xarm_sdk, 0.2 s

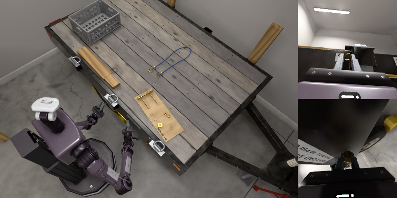R 475 -66 637, 59 77 -25, -41 2 -91, 18. L 422 200 674, 67 0 74, 0 -100 0, 23. Base. Camera 116 -622 2246, 36 33 -88, 73 -68 4
right.set_servo_cartesian([474.8, -65.9, 637.2, -105.3, 18.8, -42.6])
right.set_gripper_position(142)
left.set_servo_cartesian([422.0, 200.3, 673.8, -0.2, -42.2, -179.8])
left.set_gripper_position(178)
base.move(0.0, 0.0, 0.0)

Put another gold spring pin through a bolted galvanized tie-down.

right.set_servo_cartesian([475.2, -58.6, 637.6, -104.9, 18.9, -42.2])
right.set_gripper_position(4)
left.set_servo_cartesian([421.9, 200.4, 674.0, -0.2, -42.2, -179.8])
left.set_gripper_position(0)
